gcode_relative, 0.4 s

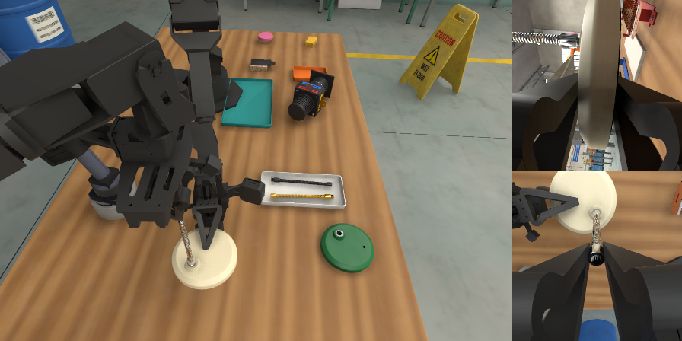R 260 -143 264, -2 -4 -100, 25 -97 3, 9. L 273 -105 105, 33 -94 6, 0 -6 -100, 17. Camera 408 -330 585, -15 65 -75, 97 24 1

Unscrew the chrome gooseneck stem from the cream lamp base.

T1 G91 G1 X0.3 Y-0.3 Z0.1 A0.9 B1.0 C32.2 S28.4
T2 G91 G1 X0.3 Y0.1 Z-0.1 A0.0 B0.0 C0.0 S12.3
